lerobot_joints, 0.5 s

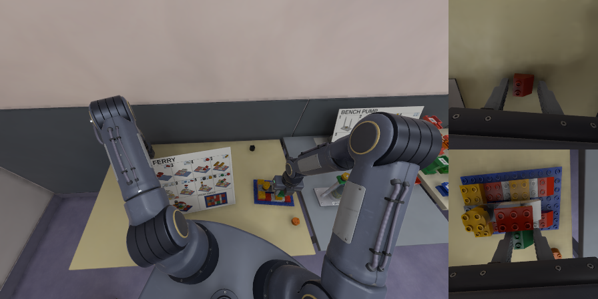R joints -22 54 -14 110 -20 23 15, 417 -108 84, -1 0 -100, 29 -96 0, 31. L joints 41 53 -20 79 7 34 59, 365 581 19, 0 0 -100, 91 41 0, 46. Torso joints 583. Base. Camera 42 28 827, 55 21 -81, 35 -94 0
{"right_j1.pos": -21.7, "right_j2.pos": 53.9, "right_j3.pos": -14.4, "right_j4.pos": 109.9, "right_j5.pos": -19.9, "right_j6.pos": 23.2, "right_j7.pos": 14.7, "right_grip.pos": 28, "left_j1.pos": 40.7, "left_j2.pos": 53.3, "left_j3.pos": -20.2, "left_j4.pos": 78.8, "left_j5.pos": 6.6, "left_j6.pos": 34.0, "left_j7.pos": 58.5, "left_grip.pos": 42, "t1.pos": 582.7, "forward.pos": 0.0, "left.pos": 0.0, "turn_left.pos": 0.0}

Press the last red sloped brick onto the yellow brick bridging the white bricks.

{"right_j1.pos": -20.9, "right_j2.pos": 57.1, "right_j3.pos": -14.7, "right_j4.pos": 108.8, "right_j5.pos": -20.1, "right_j6.pos": 20.8, "right_j7.pos": 14.8, "right_grip.pos": 19, "left_j1.pos": 41.1, "left_j2.pos": 54.2, "left_j3.pos": -20.1, "left_j4.pos": 78.1, "left_j5.pos": 6.7, "left_j6.pos": 33.8, "left_j7.pos": 58.4, "left_grip.pos": 19, "t1.pos": 582.7, "forward.pos": -0.1, "left.pos": -0.1, "turn_left.pos": 0.0}
